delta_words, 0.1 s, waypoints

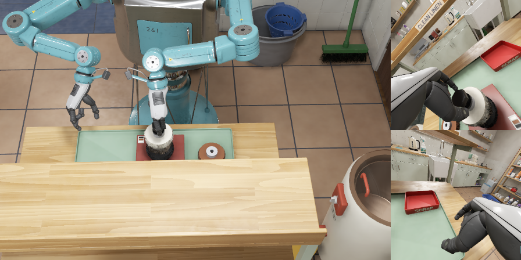R -352 1434 1028, 29 91 -31, -74 0 -68, 37, tips 15 11 124, 15 83 125, 6 44 74. L -107 1377 975, 0 100 0, -21 0 98, 31, tips 15 -15 124, 16 -79 126, 7 -43 73. Base. Camera 1572, 1 82 57, 100 -1 0

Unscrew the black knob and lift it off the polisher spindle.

R right 0 open 1t499500500i500501500m500500501 L left 1 up 1 cw 39 open 1t500500500i500500500m500500500 B500500500
